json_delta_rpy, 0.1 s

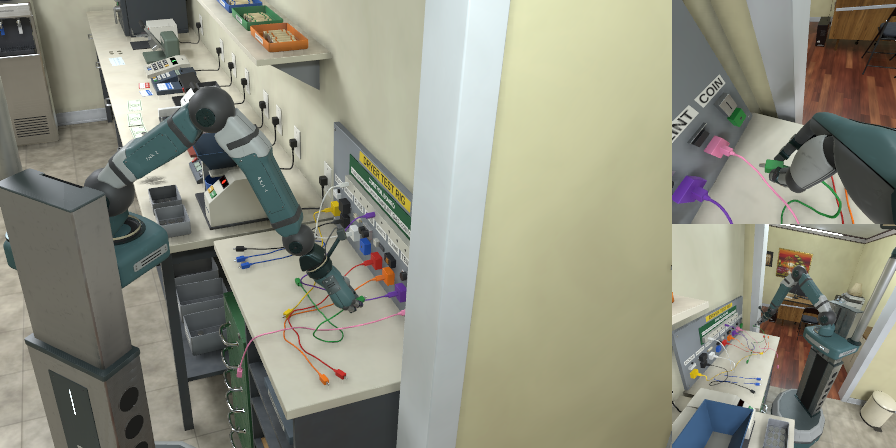R 316 -525 971, 69 -11 -71, -56 -70 -43, 2, tips 13 32 124, 17 54 126, 7 44 63. Base. Camera -946 -1194 2007, 75 44 -50, 50 -86 0

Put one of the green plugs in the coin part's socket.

{"arm": {"position": {"x": -0.4, "y": -23.3, "z": -9.2}, "rotation": {"roll": 2.0, "pitch": 0.0, "yaw": -2.1}, "grip": 0.00}}
